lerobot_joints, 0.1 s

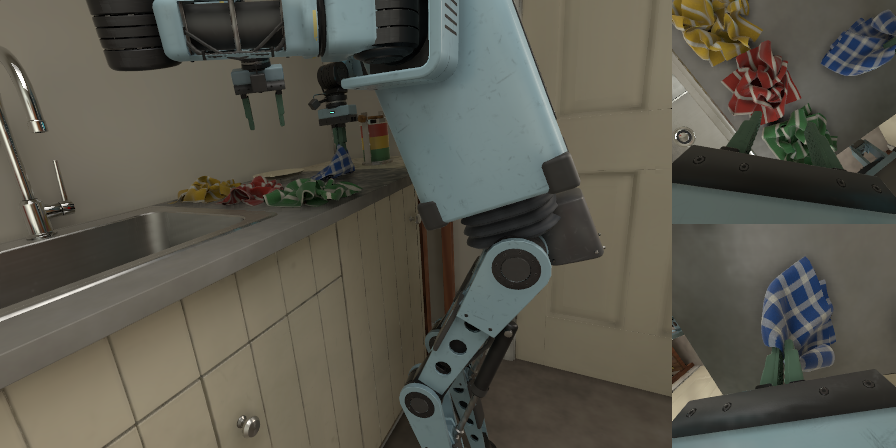R joints -50 135 68 126 98 -75 -7, 377 -178 1001, -1 1 -100, 100 -8 -1, 4. L joints 112 40 -75 123 92 -88 32, 413 100 1095, 18 -24 -96, -78 -62 1, 60. Torso joints 463. Base. Camera -163 771 1064, 51 -82 -26, -86 -50 -12
{"right_j1.pos": -50.4, "right_j2.pos": 135.4, "right_j3.pos": 68.1, "right_j4.pos": 126.5, "right_j5.pos": 98.0, "right_j6.pos": -75.4, "right_j7.pos": -7.3, "right_grip.pos": 4, "left_j1.pos": 111.6, "left_j2.pos": 39.9, "left_j3.pos": -75.0, "left_j4.pos": 122.6, "left_j5.pos": 91.8, "left_j6.pos": -87.9, "left_j7.pos": 31.7, "left_grip.pos": 55, "t1.pos": 463.2, "forward.pos": 0.0, "left.pos": 0.0, "turn_left.pos": 0.0}

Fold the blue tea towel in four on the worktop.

{"right_j1.pos": -48.7, "right_j2.pos": 134.8, "right_j3.pos": 69.0, "right_j4.pos": 125.0, "right_j5.pos": 100.2, "right_j6.pos": -76.9, "right_j7.pos": -9.6, "right_grip.pos": 6, "left_j1.pos": 110.6, "left_j2.pos": 39.8, "left_j3.pos": -73.8, "left_j4.pos": 122.2, "left_j5.pos": 92.8, "left_j6.pos": -84.2, "left_j7.pos": 23.8, "left_grip.pos": 55, "t1.pos": 461.7, "forward.pos": 0.0, "left.pos": 0.0, "turn_left.pos": 0.0}
